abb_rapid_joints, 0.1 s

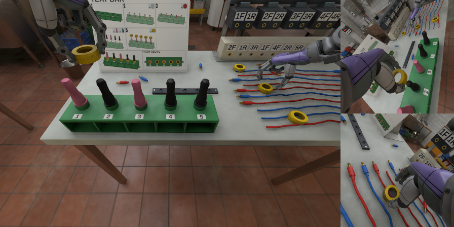R joints 109 58 -66 60 101 -66 -41, 636 -395 843, 0 0 -100, 80 60 0, 59, tips 15 10 124, 24 83 125, 6 84 125, -10 41 66. L joints 121 59 -50 114 96 -88 11, 481 179 1037, 1 0 -100, -70 71 0, 44, tips 15 -16 124, 24 -74 125, 6 -76 125, -10 -43 56. Torso joints 291. Base. Head 0 50. Camera 198 0 1167, 64 0 -77, 0 -100 0
T_ROB_R: MoveAbsJ [109.4,57.9,-66.0,60.5,100.6,-65.9,-40.6], vmax, fine, tool0;
T_ROB_R: g_MoveTo 59.1;
T_ROB_R: Set_thumb [15.2,9.6,124.1];
T_ROB_R: Set_index [23.5,83.4,125.4];
T_ROB_R: Set_middle [6.2,83.9,125.4];
T_ROB_R: Set_ring [-10.0,40.6,65.8];
T_ROB_L: MoveAbsJ [121.2,58.8,-50.0,113.6,96.4,-87.9,10.7], vmax, fine, tool0;
T_ROB_L: g_MoveTo 43.6;
T_ROB_L: Set_thumb [15.0,-16.4,124.5];
T_ROB_L: Set_index [23.8,-74.0,125.3];
T_ROB_L: Set_middle [5.8,-76.0,125.2];
T_ROB_L: Set_ring [-9.9,-42.8,56.0];
Set_torso [290.6];
Set_base [0.0,0.0,0.0];
Set_head [0.0,50.1];

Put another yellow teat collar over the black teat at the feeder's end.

T_ROB_R: MoveAbsJ [107.0,57.8,-65.6,60.3,100.9,-64.0,-41.6], vmax, fine, tool0;
T_ROB_R: g_MoveTo 58.9;
T_ROB_R: Set_thumb [15.3,9.7,124.2];
T_ROB_R: Set_index [23.4,83.3,125.9];
T_ROB_R: Set_middle [6.2,84.0,125.4];
T_ROB_R: Set_ring [-10.0,40.6,65.9];
T_ROB_L: g_MoveTo 28.6;
T_ROB_L: Set_thumb [15.2,-31.4,122.3];
T_ROB_L: Set_index [22.7,-68.3,124.5];
T_ROB_L: Set_middle [6.5,-67.5,123.2];
T_ROB_L: Set_ring [-9.9,-42.9,55.9];
Set_base [0.0,-0.1,0.0];
